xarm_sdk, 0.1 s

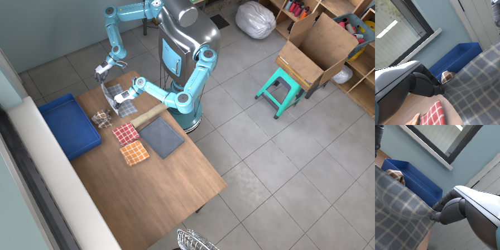R 584 -132 131, 33 7 -94, 95 -3 32, 0, tips 16 39 125, 24 48 125, 5 48 126. L 593 83 132, 32 -11 -94, -94 4 -33, 0, tips 15 -42 125, 17 -54 126, 4 -49 124. Base. Camera 932 908 1505, -39 -31 -87, -78 61 13
right.set_servo_cartesian([584.5, -131.5, 130.7, 161.1, -4.4, 89.4])
right.set_gripper_position(0)
right.move_thumb(15.5, 39.4, 125.0)
right.move_index(24.1, 48.0, 125.0)
right.move_middle(5.2, 47.8, 125.7)
left.set_servo_cartesian([593.1, 83.1, 132.0, -160.8, -4.9, -94.4])
left.set_gripper_position(0)
left.move_thumb(14.7, -42.3, 125.2)
left.move_index(16.6, -53.6, 126.1)
left.move_middle(3.8, -48.7, 124.5)
base.move(0.0, 0.0, 0.0)

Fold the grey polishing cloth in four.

right.set_servo_cartesian([583.7, -131.4, 123.7, 160.1, -4.4, 89.4])
right.move_thumb(17.1, 62.4, 115.5)
right.move_index(19.1, 34.7, 118.6)
right.move_middle(4.7, 41.3, 122.0)
left.set_servo_cartesian([592.9, 82.6, 125.2, -159.8, -5.0, -94.5])
left.move_thumb(17.0, -65.4, 115.7)
left.move_index(19.3, -37.0, 119.7)
left.move_middle(4.6, -44.1, 121.8)
base.move(0.0, 0.1, 0.0)
